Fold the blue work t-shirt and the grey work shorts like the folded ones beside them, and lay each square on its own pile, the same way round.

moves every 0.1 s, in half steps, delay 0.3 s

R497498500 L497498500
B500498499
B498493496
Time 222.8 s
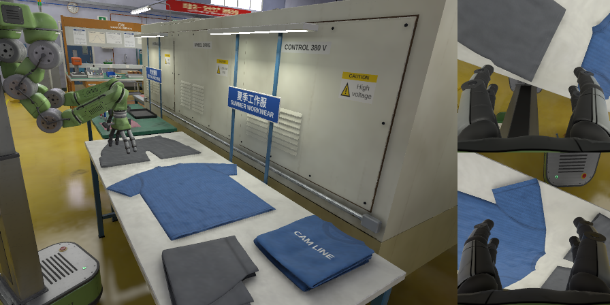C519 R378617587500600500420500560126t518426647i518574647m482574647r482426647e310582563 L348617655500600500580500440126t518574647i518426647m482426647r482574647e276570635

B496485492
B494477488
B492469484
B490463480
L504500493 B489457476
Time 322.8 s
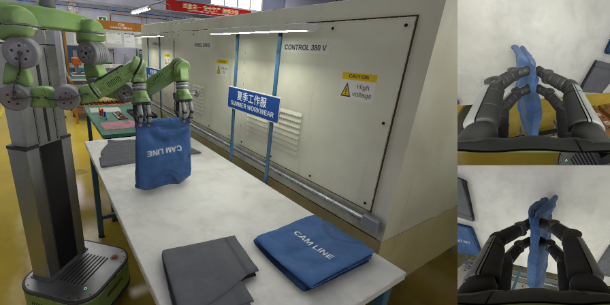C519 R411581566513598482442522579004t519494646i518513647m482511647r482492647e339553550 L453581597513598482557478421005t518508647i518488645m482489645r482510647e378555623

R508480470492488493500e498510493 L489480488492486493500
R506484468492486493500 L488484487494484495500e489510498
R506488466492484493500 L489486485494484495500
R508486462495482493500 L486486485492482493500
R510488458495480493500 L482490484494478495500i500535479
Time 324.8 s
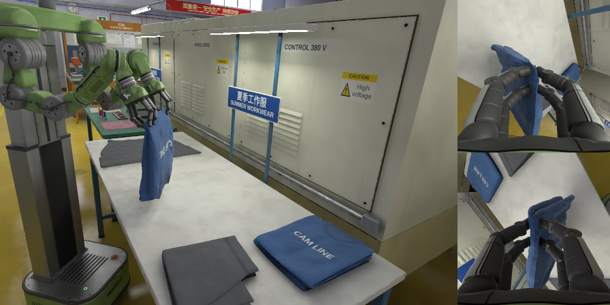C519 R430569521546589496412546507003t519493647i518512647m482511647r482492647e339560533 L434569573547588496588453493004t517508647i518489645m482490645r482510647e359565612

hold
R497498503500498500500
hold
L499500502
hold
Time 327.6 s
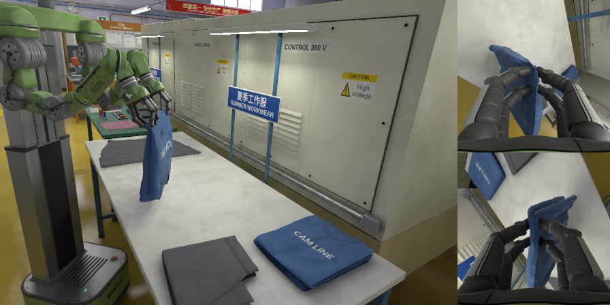C519 R432569519547588497412547504003t519493647i518512647m482511647r482492647e342560528 L435569572547588497588453496004t517508647i518489645m482490645r482510647e360565608

B523462520
B525458522
B527454524
B530450525
B532448527
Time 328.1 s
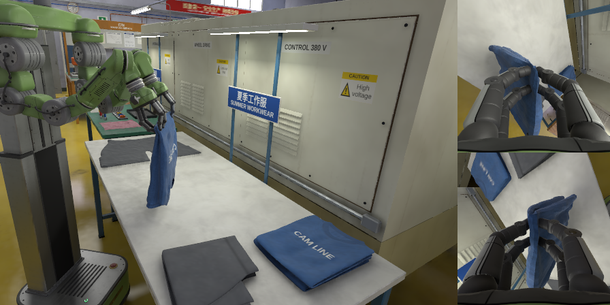C519 R443569508547588500412547499003t519493647i518512647m482511647r482492647e352560512 L442569561547588500588453501004t517508647i518489645m482490645r482510647e365565593

B534446528
B536443530
B537441531
B538439532
B539437533
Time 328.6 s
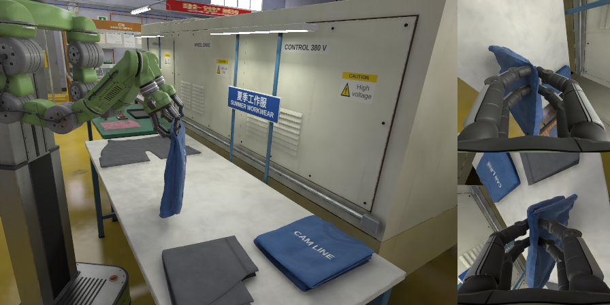C519 R460569492546588505412547491003t519493647i518512647m482511647r482492647e369560488 L454569545547588505588453509004t517508647i518489645m482490645r482510647e375565570

B539436533
B540435534
B541435534
B541435534
B540435534
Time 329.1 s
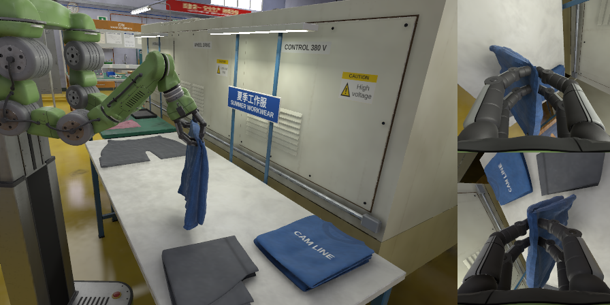C519 R483569476546588510414547480003t519493646i518512647m482511647r482492647e394560461 L471569527546588510586453519004t517508647i518489645m482490645r482510647e389565542

B540435534
R496498502 B539436533
B538438532
B537440532
B537442531
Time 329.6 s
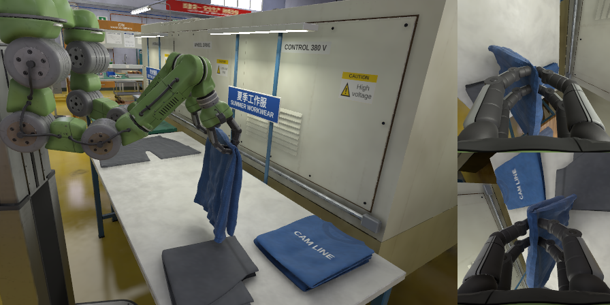C519 R510569461544588516417547470003t519493646i518512647m482511647r482492647e423560435 L492569511544588516583453530003t517508647i518489645m482490645r482510647e408565516

B535443529
B533445528
B532448527
B530452525
B527456523
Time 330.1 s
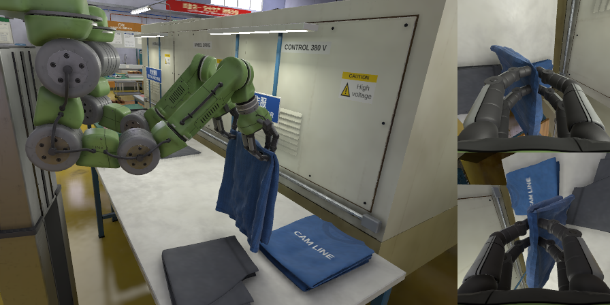C519 R536569451542588521421547461003t519493646i518512647m482511647r482492647e453560415 L512569498542588521579453539003t517508647i518489645m482490645r482510647e429565493

B525459522
B523463520
B520466517
B517471515
B514475513
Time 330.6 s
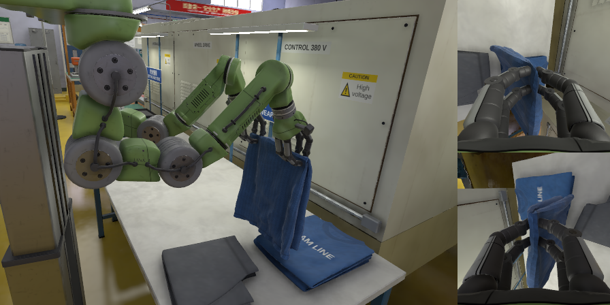C519 R558569445540588525425547454003t519493646i518512647m482511647r482492647e477560402 L530569490540588525575453546003t517508647i518489645m482490645r482510647e446565478

B512480510
B509484508
B507489505
B504494503
hold
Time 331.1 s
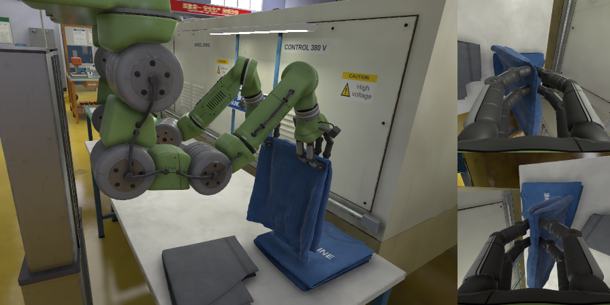C519 R570569442538588527427547450003t520493646i518512647m482511647r482492647e492560395 L540569485539588527572453550003t517508647i518489645m482490645r482510647e457565469

hold
hold
hold
hold
hold
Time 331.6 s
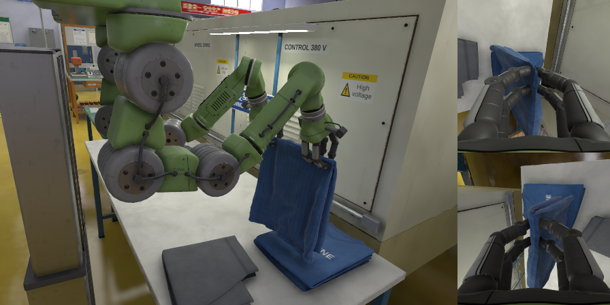C519 R573569442538588527428547449003t520493646i518512647m482511647r482492647e495560394 L542569485538588528572453551003t517508647i518489645m482490645r482510647e460565468

hold
hold
hold
hold
hold
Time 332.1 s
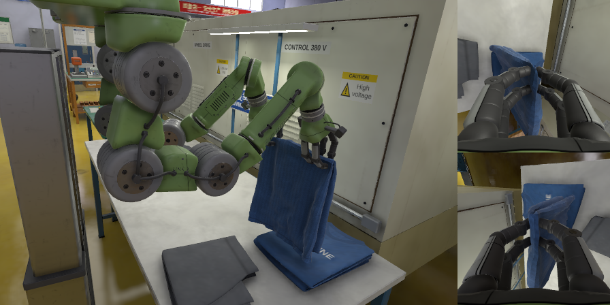C519 R573569442538588527428547449003t520493646i518512647m482511647r482492647e496560394 L542569485538588528572453551003t517508647i518489645m482490645r482510647e460565468

hold
hold
hold
hold
hold
hold
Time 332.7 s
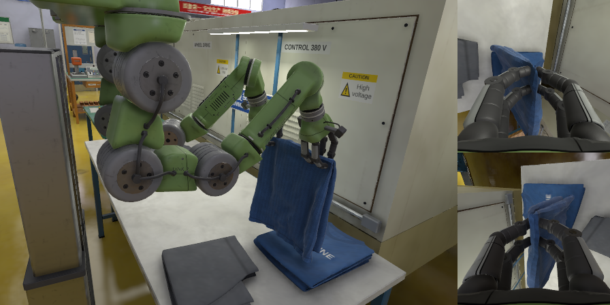C519 R573569442538588527428547449003t520493646i518512647m482511647r482492647e496560394 L542569485539588528572453551003t517508647i518489645m482490645r482510647e460565468

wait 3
R534498513503500497500 L537498516503500497500
R570496529504502493500 L575496530502502494500
R589496534505502491500 L595496537504502493500
R589498534507502492500 L595498537504502493500
R582496531507504492500 L586496534505504491500
R573494528505504491500 L578492532505504491500
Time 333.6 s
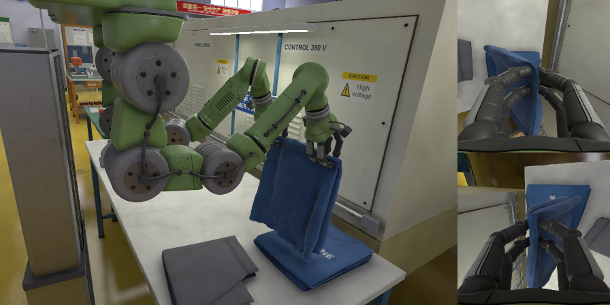C519 R579569445540587528429549450003t520493646i518512647m482511647r482492647e501560397 L549569488540587528571451550003t517508647i518489645m482490645r482510647e466565469

R567492526505502491500 L570492529505502491500
R566492525505502491500 L569494527505502491500
R566494525505502491500 L569496527503502490500
R564498526504502493500 L567496529502502491500
R560498525504502493500 L565496529504502493500
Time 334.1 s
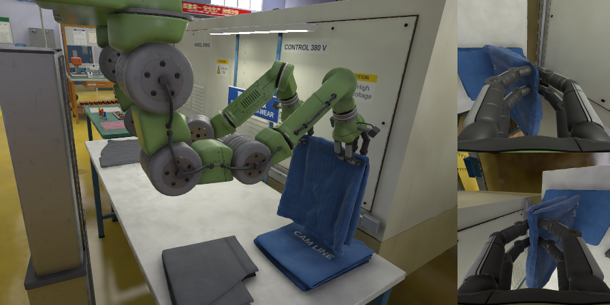C519 R602569453545584530430554454003t520493647i518512647m482510647r482492647e514556403 L573569497545584530570446546003t517508647i518489645m482490645r482510647e482561472

R556496524504502493500 L559496527504502493500
R550496522505502494500 L553496524504502493500
R546494521505502494500 L547496522504502493500
R541494520504500493500 L543496521504502493500
R538496520504500493500 L540496521
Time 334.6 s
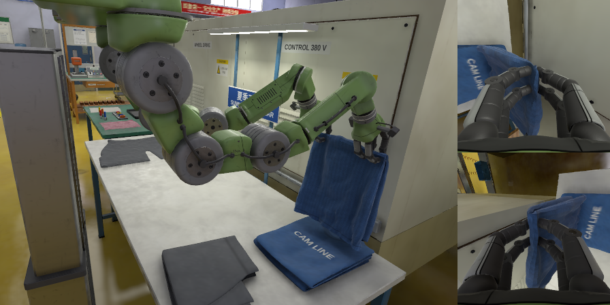C519 R619569459550581531432559457003t519493647i518512646m482510647r482491647e524550407 L591569504550581532568441543003t517508647i518489645m482491644r482510647e492555475

R534498519 L537496521502500494500
R531498519504500495500 L533496520502500494500
R530498518502500494500 L527498518
R525498516 L524498515501500496500
R521498515501500496500 L521500515502500494500
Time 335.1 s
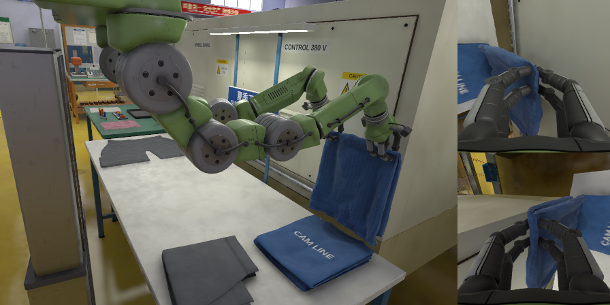C519 R631568465553578533434563459003t519493647i518512646m482510647r482491647e531544410 L604568509553578533566437541003t517508647i518489645m482491644r482510647e498548478

R517500514 L518502516
R515504513503500497500 L517502514
R514502512503500497500 L514502512501500496500
R512504508503500497500 L511506509
R508504507 L508506507
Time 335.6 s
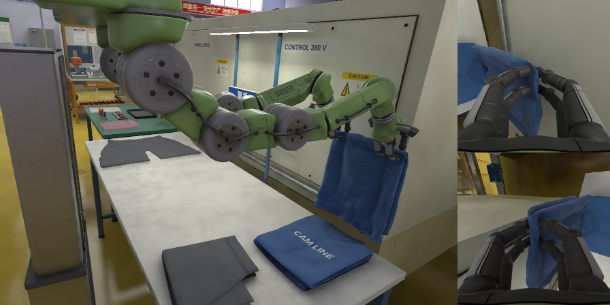C519 R639569469556576534436565460003t519493647i518512646m482510647r482491647e536539413 L611569514556576534564435540003t517508647i518489644m482491644r482510647e502542480

R503502503 L503500503501500498500
L497498500
hold
hold
hold
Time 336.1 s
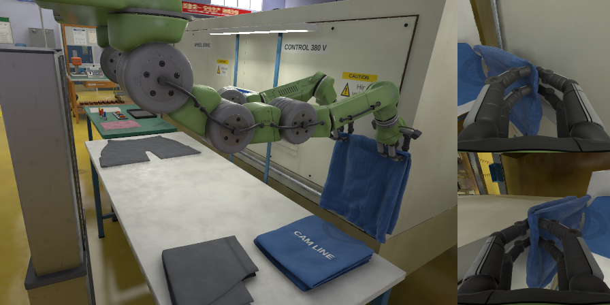C519 R643571471557575535436567461003t519493647i518512646m482510647r482491647e538536414 L615571516557574535563433539003t517508647i518489644m482491644r482510647e504539481

hold
R493496499 L494496500
hold
R493496499
hold
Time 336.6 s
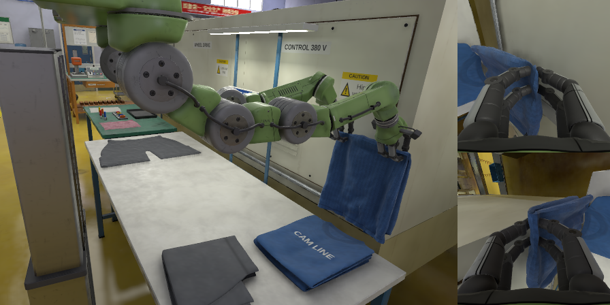C519 R643571471557575535436567461003t519493647i518512646m482510647r482491647e538536414 L615570516557574535563433539003t517508647i518489644m482491644r482510647e504539481

hold
hold
hold
hold
hold
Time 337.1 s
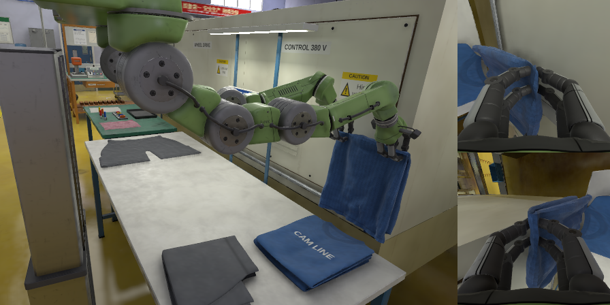C519 R642570472557575535436567461003t519493647i518512646m482510647r482491647e538536414 L615570516557574535563433539003t517508647i518489644m482491644r482510647e504539481

hold
hold
hold
hold
hold
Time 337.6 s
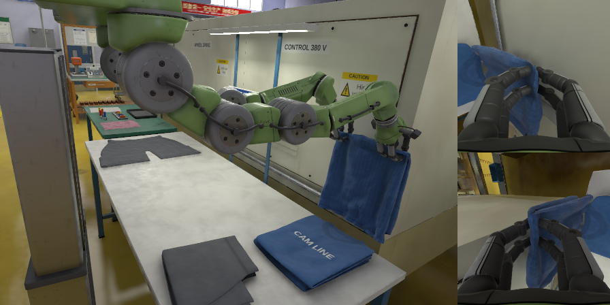C519 R642570471557575535436567461003t519493647i518512646m482510647r482491647e538536414 L615570516557574535563433539003t517508647i518489644m482491644r482510647e504539481

hold
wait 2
R490508497 L490510497
R487520494 L485522493
R482528490 L482528490
R479526487 L479524490
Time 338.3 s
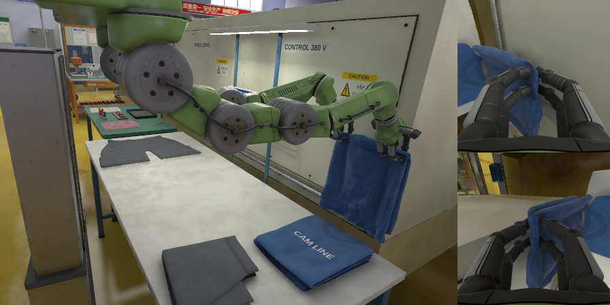C519 R642570471557575535436567461003t519493647i518512646m482510647r482491647e538536414 L615570516557574535563433539003t517508647i518489644m482491644r482510647e504539481

R475524486 L475524489
R473522485 L470522485
R466520481499500502500 L466522481499500502500
R461518477 L463518479497500503500
R457518476497500503500 L457518476497500503500
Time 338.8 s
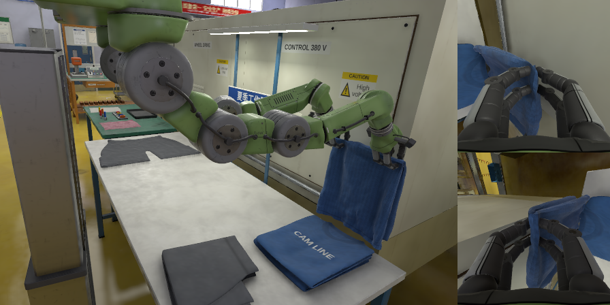C519 R639577469557574535436567461003t519493647i518512646m482510647r482491647e534544412 L611577514557574535563433539003t517508647i518489644m482491644r482510647e500547479

R457520474496500505500 L456520475496500505500
R457522474496500505500 L457522474
R458524475496498505500 L458524475498498506500
R457526476496498505500 L458528475498498506500
R458528475496500505500 L457528476496500505500
